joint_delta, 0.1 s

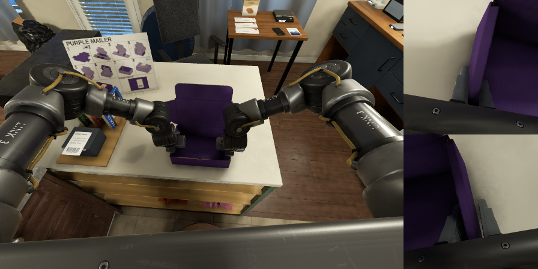R joints 81 15 -120 104 -64 -37 8, 497 -143 24, 37 -6 -93, -16 -99 0, 26. L joints 83 11 -122 97 -52 -32 -15, 528 93 24, 37 -5 -93, -14 -99 0, 8. Torso joints 796. Base. Camera 119 -2 681, 57 -3 -82, -6 -100 0

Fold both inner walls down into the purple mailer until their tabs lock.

R487502489495515467493497 L493499494503510471501496 T498 B500500500
